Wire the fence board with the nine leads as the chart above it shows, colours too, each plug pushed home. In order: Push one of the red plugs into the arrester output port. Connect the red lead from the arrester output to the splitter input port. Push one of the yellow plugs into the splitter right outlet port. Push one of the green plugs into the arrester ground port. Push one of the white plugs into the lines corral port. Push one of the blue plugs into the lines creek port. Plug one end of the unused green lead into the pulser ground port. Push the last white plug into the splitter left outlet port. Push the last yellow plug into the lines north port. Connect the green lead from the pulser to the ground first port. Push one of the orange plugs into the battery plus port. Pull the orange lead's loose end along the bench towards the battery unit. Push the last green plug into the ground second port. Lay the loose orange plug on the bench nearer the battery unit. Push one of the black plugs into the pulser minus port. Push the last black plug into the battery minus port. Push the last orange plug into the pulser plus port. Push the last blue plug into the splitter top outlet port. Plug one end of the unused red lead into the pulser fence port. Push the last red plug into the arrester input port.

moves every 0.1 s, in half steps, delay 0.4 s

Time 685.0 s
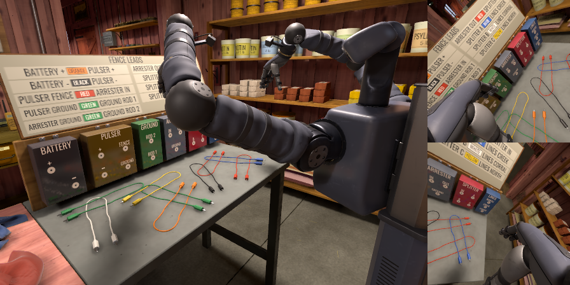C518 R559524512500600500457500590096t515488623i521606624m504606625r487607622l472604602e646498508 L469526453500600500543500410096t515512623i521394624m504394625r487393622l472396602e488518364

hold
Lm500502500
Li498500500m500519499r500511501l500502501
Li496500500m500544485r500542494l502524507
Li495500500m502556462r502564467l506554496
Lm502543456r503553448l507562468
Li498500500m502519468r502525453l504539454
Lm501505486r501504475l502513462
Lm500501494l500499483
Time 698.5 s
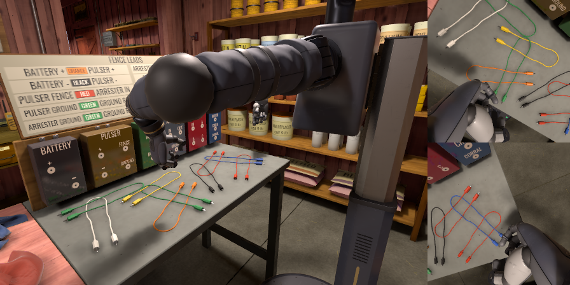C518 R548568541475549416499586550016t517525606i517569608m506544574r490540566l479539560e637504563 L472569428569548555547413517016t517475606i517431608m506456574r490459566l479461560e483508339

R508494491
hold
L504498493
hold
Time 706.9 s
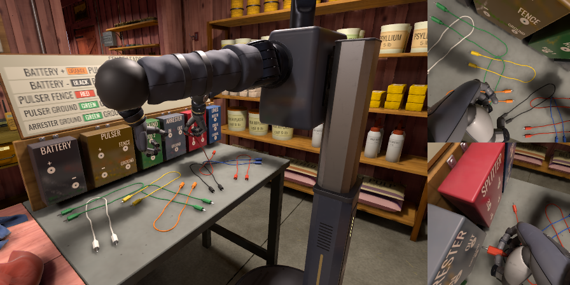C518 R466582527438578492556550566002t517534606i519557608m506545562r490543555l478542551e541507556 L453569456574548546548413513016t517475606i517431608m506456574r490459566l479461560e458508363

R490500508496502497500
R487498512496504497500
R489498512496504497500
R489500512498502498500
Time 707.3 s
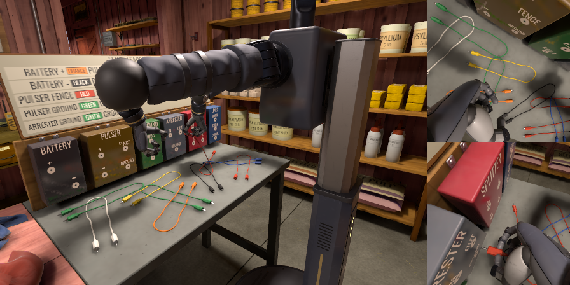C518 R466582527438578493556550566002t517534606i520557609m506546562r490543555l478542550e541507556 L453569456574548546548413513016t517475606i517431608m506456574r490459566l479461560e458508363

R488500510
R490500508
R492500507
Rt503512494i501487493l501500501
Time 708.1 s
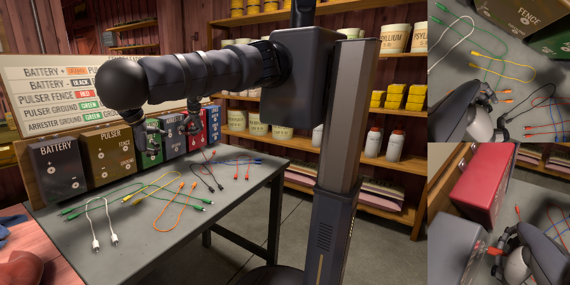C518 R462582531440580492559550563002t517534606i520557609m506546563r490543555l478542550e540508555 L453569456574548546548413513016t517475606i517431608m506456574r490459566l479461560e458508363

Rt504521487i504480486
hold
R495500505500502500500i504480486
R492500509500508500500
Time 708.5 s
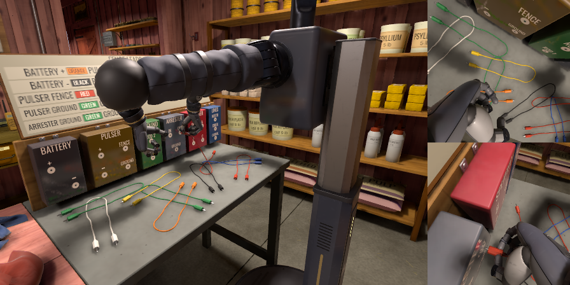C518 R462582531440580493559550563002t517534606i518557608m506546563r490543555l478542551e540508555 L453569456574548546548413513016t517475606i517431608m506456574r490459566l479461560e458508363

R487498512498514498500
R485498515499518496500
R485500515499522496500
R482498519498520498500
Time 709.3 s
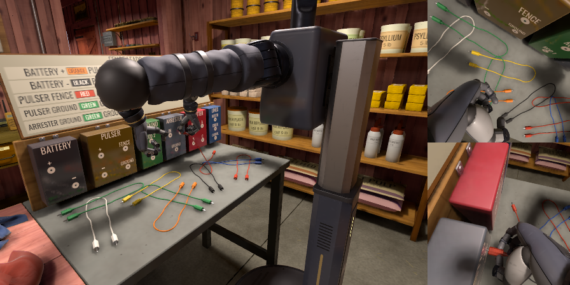C518 R460582532442581499568549554002t514535606i519557608m506546563r490543555l478542551e537509552 L453569456574548546548413513016t517475606i517431608m506456574r490459566l479461560e458508363

hold
hold
R496498509t505513493i503487492 L512508521499502506500
R504498503t501502499i501497499 L526514542498504512500
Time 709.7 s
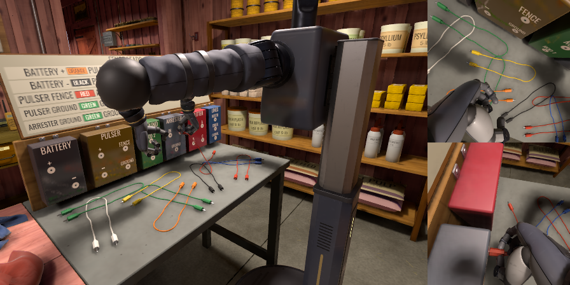C518 R459582533443582502573549548001t513535606i519557608m506546563r490543555l478542551e535509550 L453569456574548546548413513016t517475606i517431608m506456574r490459566l479461560e458508363

R504498501t499499499i500501500 L544520564497504516500
R508496500498498500500t500497499i500502500 L557522577495506522500
R522484494497492504500t500496501i500503500 L572520587497508526500
R539468490494484507500t501494500i499507499m500499502r500499501l500499501 L578516594498508528500
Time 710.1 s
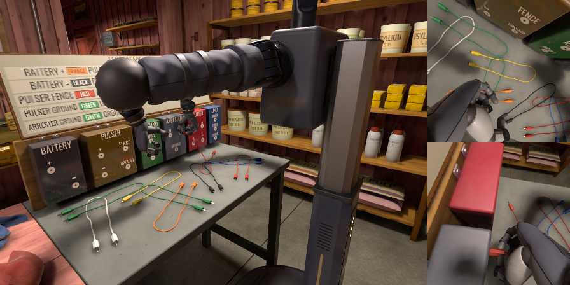C518 R459582533443582502573549548001t513535606i518557608m506546563r490543555l478542551e536509550 L454570457574550546550414513016t517475606i517431608m506456574r490459566l479461560e458509363

R566460487490478508500t502492501i499510499m500498506r500499502 L582512597500508531500e463524619
R588460488488474510500t504494501m500498507r500498506l501498505 L581510599500508531500
R607470488488474510500t503497500m500499507r500499504l501499504 L579506599502508531500
R619480488488476508500m500500506r500498507l501499506 L579504599502508531500
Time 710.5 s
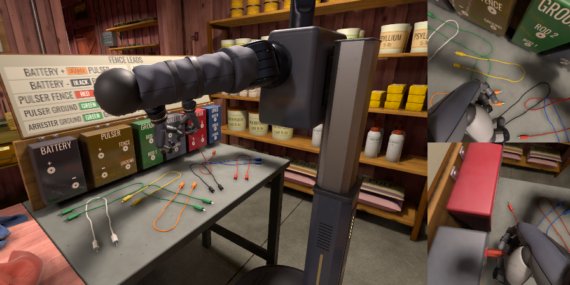C518 R460581533443582501572549549005t512533606i518559608m506546563r490543555l478542551e538508553 L463574470569560541561422512016t517475606i517431608m506456574r490459566l479461560e451513376

R624490495488476508500t501500499r500499505l500499504e617488557 L575506600502510529500
R625496508489476506500t501500500l500499504 L568512602504510529500
R623498528489476506500m500500501r500500502 L557522608504508528500
R616500549487474505500 L544530613505508526500
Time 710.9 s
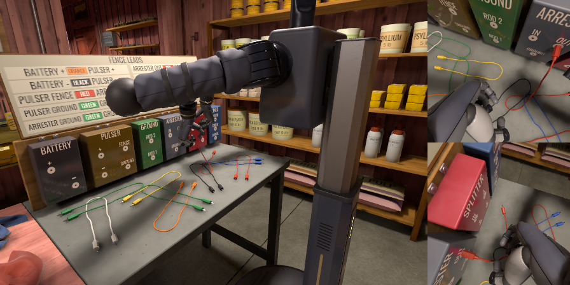C518 R476573530438577486559558556016t515525607i517569607m506543569r490541559l478540554e555503567 L480577491556574537577437508016t517475606i517431608m506456574r490459566l479461560e445519404

R604500569484470507500 L525540616505508526500
R595498581482468506500 L507548614505508524500
R587498590483468505500 L493556609506508522500
R582498595485468505500 L487564599506510522500
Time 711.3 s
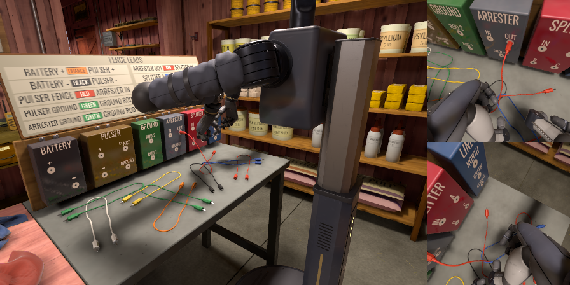C518 R505570530438571467544566561017t517525606i517570607m506544574r490540565l478539559e584502578 L496581516539585535591458500016t517475606i517431608m506456574r490459566l479461560e451524437

R580498597485468505500 L487572581507510524500e563540550
R580498595483468503500 L489576561510512529500e562564525
R574498585485470501500 L495570532509512526500e550570504
R567498571487472501500 L496556509508508520500e534556493
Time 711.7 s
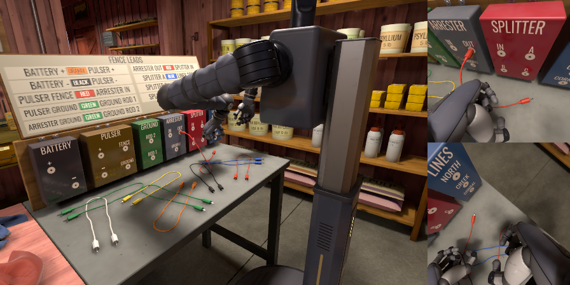C518 R527570546445563445526576560017t517525606i517570607m506543574r490540566l478539559e623502575 L499591541526590536597475493016t517475606i517431608m506456574r490459566l479461560e464527459

R552498554489478502500 L496532499506504511500e516534491
R537498538492484500500
R518498520 L498502498
hold
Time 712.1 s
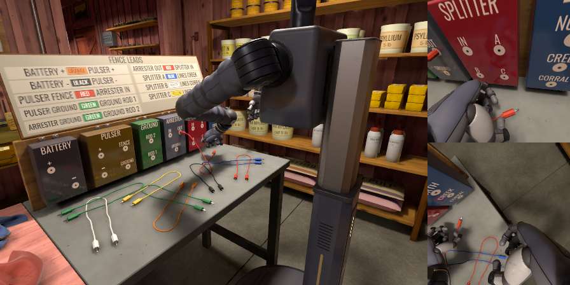C518 R545569566458553427512583554017t517525607i517570607m506543574r490540566l478539560e639503568 L497606556512591540598495483016t517475606i517431608m506456574r490459566l479461560e477538466

R500500500
R500500498
hold
hold
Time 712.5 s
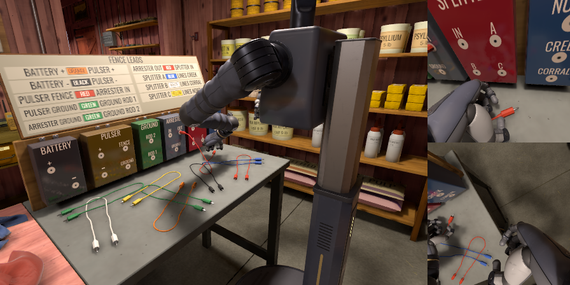C518 R554568575466548419505587549017t517525606i517570607m506543574r490540566l478539560e640503567 L497610556508591542598500482016t517475606i517431608m506456574r490459566l479461560e479543465

L497510505
L494520509e516516501
L494528511e520520500
L494530507
L497524504
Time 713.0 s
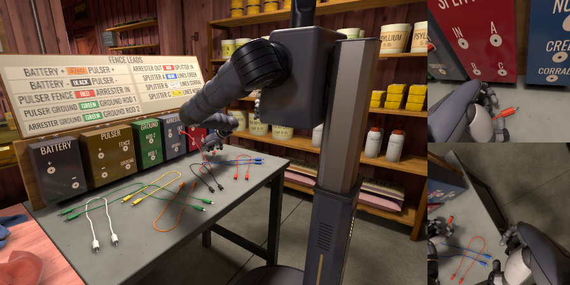C518 R554568575467548419505587550017t517525606i517570607m506543574r490540566l478539560e640503567 L497610556508591542598500482016t517475606i517431608m506456574r490459566l479461560e479543465

L500518502
L500510500
hold
L500502498498500500500i500499500
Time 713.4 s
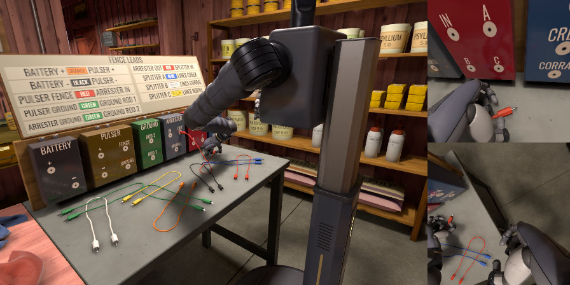C518 R554569575467548419505587550017t517525606i517570607m506543574r490540566l478539560e640503567 L495616558508591542598500482016t517475606i517431608m506456574r490459566l479461560e482546465

hold
L500502500t500501500
Lt500496500i500504500
Lt500495500i500505500
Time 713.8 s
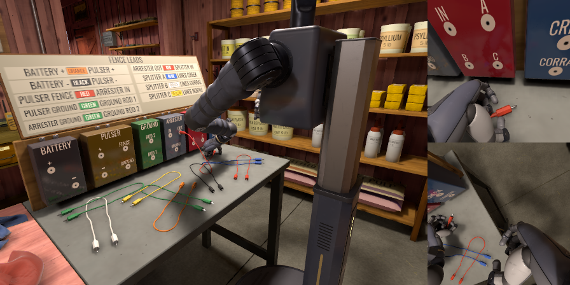C518 R554568575467548419505587550017t517525606i517570607m506543574r490540566l478539560e640503567 L495618558508591542598500482016t517475606i517431608m506456574r490459566l479461560e483547465

Lt500496500
Lt500497500i500505500
Li501505500
Lt500498500
Lt500498500i501505500
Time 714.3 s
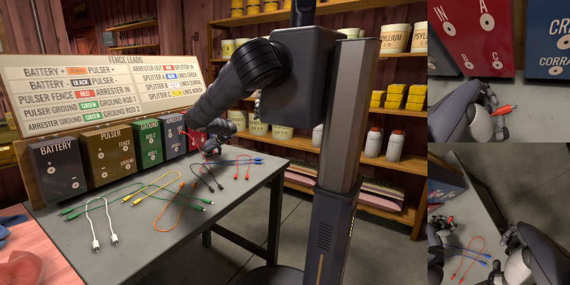C518 R554568575467548419505587550017t517525606i517570607m506543574r490540566l478539560e640503567 L495618558508591541598500482011t517472606i517435608m506457574r490459566l479461560e483547465

Lt500497500i500505500
Lt500497500
Lt500499499i500501499
Lt500494497i501505497m500500498r500500497l500500498
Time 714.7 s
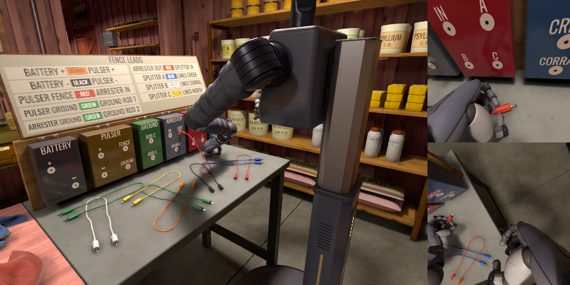C518 R554568575467548419505587550017t517525606i517570607m506543574r490540566l478539560e640503567 L495618558508591541598500482007t518469606i518439608m506457574r490459566l479461560e483547465

Lt501490495i502509494m500500497l501500497
Lt500493497i501507496m500500497r500500497
Lt500497499i500504498m500500497r500500497l501499497
Lm500500497r500500497
Lm500500497l500500498
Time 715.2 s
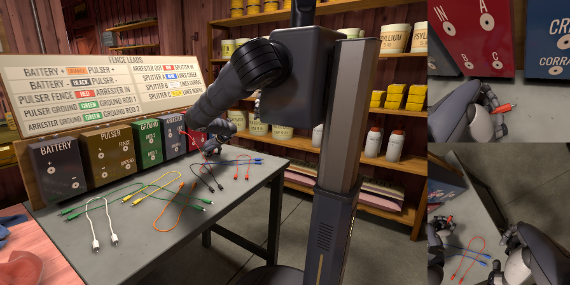C518 R554568575467548419505587550017t517525606i517570607m506543574r490540566l478539560e640503567 L495618558508591541598500482004t518468606i518442608m506457574r490459566l479461560e484547465

Li501504498m500500497r500500497l500500498
hold
Lm500500497r500499497l500499498
L500498500500498500500t500497498i501506498m500500497l500499498
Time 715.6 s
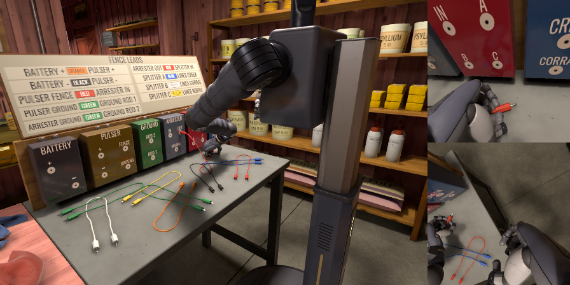C518 R554568575467548419505587550017t517525607i517570607m506543574r490540566l478539560e640503567 L495618558508591541598500482002t518466606i518442607m506456570r490460562l479460556e484547465

L502490498500496498500t500494497i501508496
L505476495501492496500t501493496m500499498r500499498l500499498
L508456489499484494500t501491496i502510495
L514440482498476489500m500499499
L517428469499466484500t501490496i502511495r499499499
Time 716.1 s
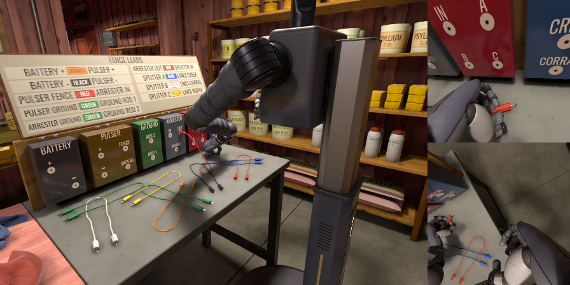C518 R554568575467548419505587550017t517525606i517570607m506543574r490540566l478539560e640503567 L495618558508591541598500482002t518466606i519442607m506456565r490459558l479459553e484547465

L515422456501458478500t501488494i502513493
L509428447503454476500t502486492i503515491e471482490
L504438444503454476500t502484491i503516490r500499500e465470491
L490444449505452478500t502482489i501518488e461464490
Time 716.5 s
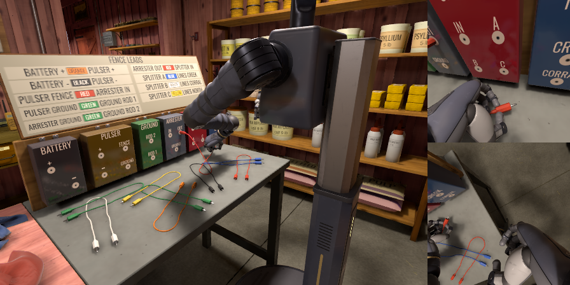C518 R554569575467548419505587550017t517525606i517570607m506543574r490540566l478539560e640503567 L497611556508591542600496491002t518466606i519442607m506455563r490458556l478458551e482544466

L476446460507452479500t503480488i504519487e461458490
L462452478511452478500e461454490
L451456492512452480500e463450490
L447472507512458482500t502482489i504517488m500500499e475464493
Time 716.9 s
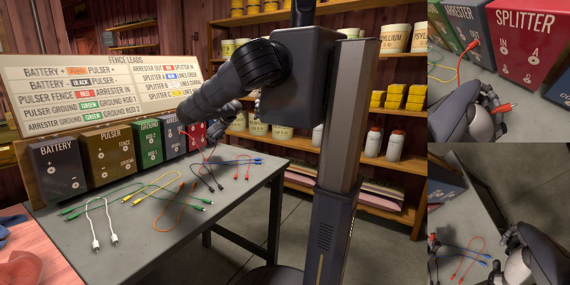C518 R554569575467548419505587550017t517525606i517570607m506543574r490540566l478539560e640503567 L500595546509589546596480521002t518466606i520443608m506455563r490457556l478458551e475540463

L449488520512464484500t501486492i503514492m500499499r500500499e491488496
L458500526509470488500t501490495i502510495m500499498r500499499l500499499e502500502
L468506524506478493500m500500499
L483504515505490497500t501491496i502509495
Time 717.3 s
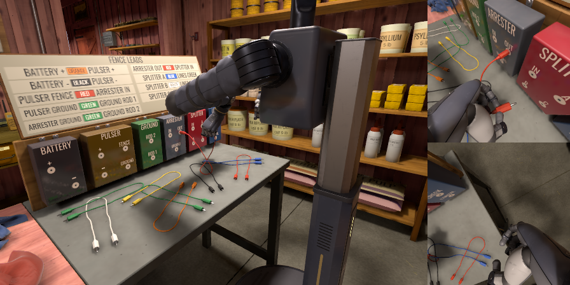C518 R554569575467548419505587550017t517525606i517570607m506543574r490540566l478539560e640503567 L494584540505584554578463551002t518466606i519443607m506455563r490457556l478458551e467531461

Lm500500501l500501501
Lm500500501r500501500
hold
L500500500500498500500
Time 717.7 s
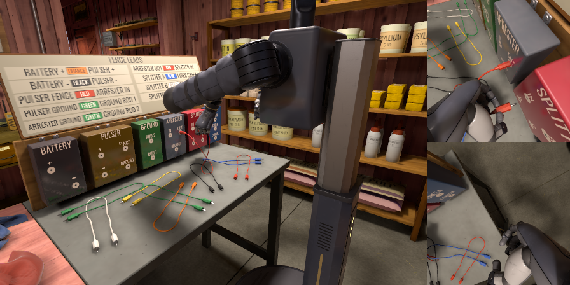C518 R554569575467548419505587550017t517525606i517570607m506543574r490540566l478539560e640503567 L483582545498579561557451566002t518466606i519443608m506454561r490456555l478457550e467529461

L497500505
L492500509498496498500
L490498510496494497500
L490498510496496497500
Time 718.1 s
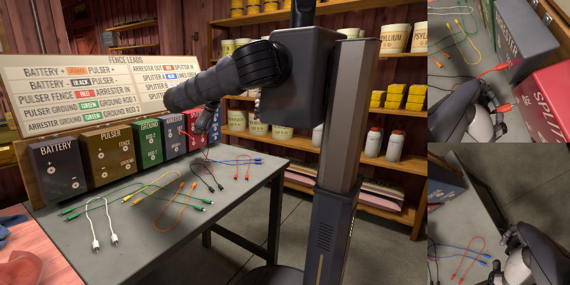C518 R554568575467548419505587550017t517525606i517570607m506543574r490540566l478539560e640503567 L482582545498579562556450566002t518466606i519443608m506455562r490457555l478458551e466529461

L490500510498498498500
L488500508498498498500
L490500508
L492498507
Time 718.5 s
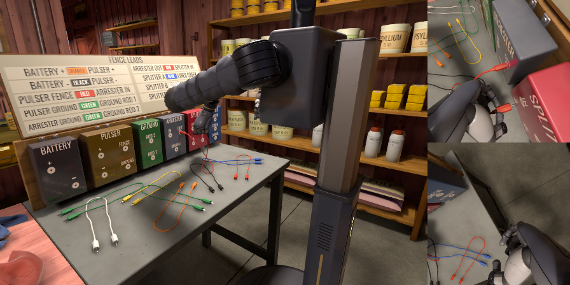C518 R554569575467548419505587550017t517525606i517570607m506543574r490540566l478539560e640503567 L480582547497579561553450568002t518466606i519443608m506455562r490457555l477458551e468529463

L495498503
Lt502489494i502512493l501500500
Lt502487493i502514492
Lt502484491i503515490
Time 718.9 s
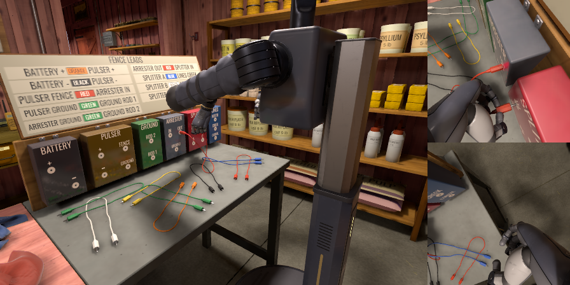C518 R554569575467548419505587550017t517525606i517570607m506543574r490540566l478539560e640503567 L478582549497580559552450570002t518466606i519443608m506455562r490457555l477458551e468528464

Lt503482489i504518488
L495500505500496500500t503480488i504519487
L492500507500494500500
L488500508498490500500
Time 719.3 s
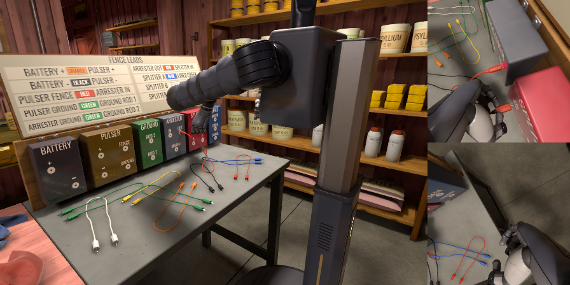C518 R554568575467548419505587550017t517525606i517570607m506543574r490540566l478539560e640503567 L478582549497580559552450570002t518466606i519443608m506455562r490457555l478458551e469528464

L483500511498484498500e510486519
L481498512497480495500e512480521
L479496512496480497500e514482521
L475498513496486497500
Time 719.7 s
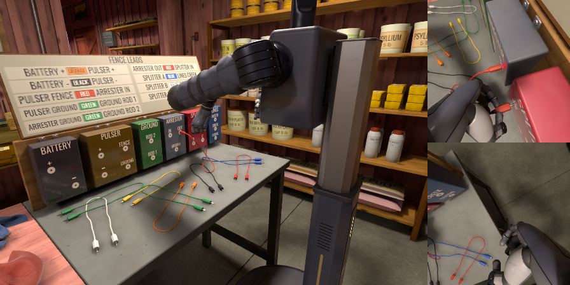C518 R554568575467548419505587550017t517525606i517570607m506543574r490540566l478539560e640503567 L478582550496580559550450571002t517466606i518443608m506455562r490457555l478458551e469528465

L474500515496490497500
L472500515
hold
hold
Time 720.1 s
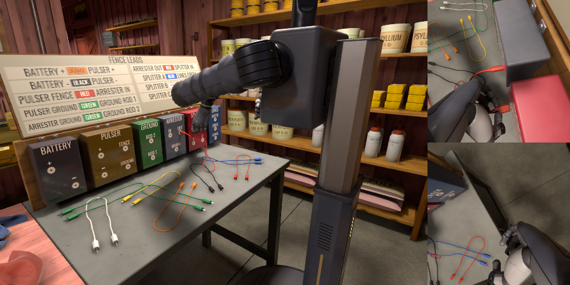C518 R555568574466548419505586550017t517525606i517570607m506543574r490540566l478539560e640503567 L476582551491582557540451578002t515465606i518443607m506455562r490457555l478458551e472525469

hold
hold
hold
R479506485508496500500 L493500503t506483490i504517489
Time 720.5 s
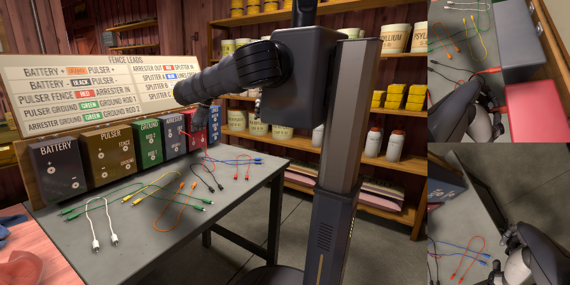C518 R554568574467548419505587550017t517525606i517570607m506543574r490540566l478539560e640503567 L474582552490583555536452580001t513465606i518443608m506455562r490457555l478458551e473525470

R458510465518494500500 L498500498t502493496i501508496
R439512440528492502500 L501500496t499500500i500500501
R428512424536490504500e461496522 L501496494t499502500i500498500
R419514409542488505500e437492530 L508482479505508497500t500503500i500497500e470482479
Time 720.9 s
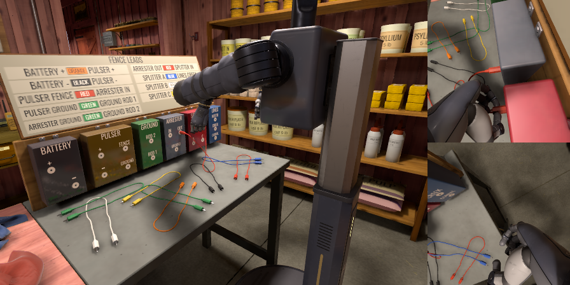C518 R554568574467549420505586551017t517525606i517570607m506543574r490540566l478539560e640503567 L474582552490583555536452580001t513465606i518443608m506455562r490457555l478458551e473525470

R414514404545486508500 L518468461509518494500t500504499i500497499e446472458
R411514397545484510500 L528460436512524492500t501509500i499490499m500501504r500502504l500501503e434484433
R411514397545484511500 L535460413512528490500t503507500i499491499m500502507r500501504
R408516403546486516500 L543470395511528488500i499494500m500501508r500502507l501502506
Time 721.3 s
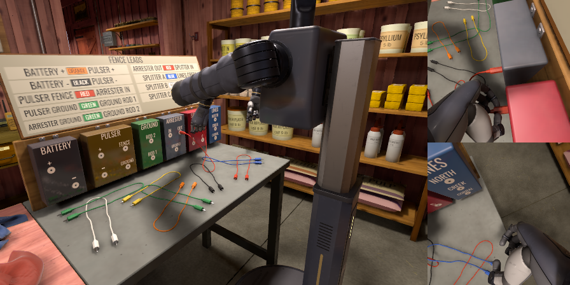C518 R541572561472566431499572569017t517525606i517570607m506543574r490540566l478539560e635503570 L475581551490583555536451579004t513467607i518440609m506455562r490457555l478458551e472525470

R401516410543486517500 L548482381511526488500m500501507r500501504
R391516424541484519500 L539492373511526488500m500500505l500500503
R384516441539484518500e336526463 L521496372511530488500t501500500r500500502l500500502
R385516462531486517500 L488498373512536484500r500500502l500500502e467514329
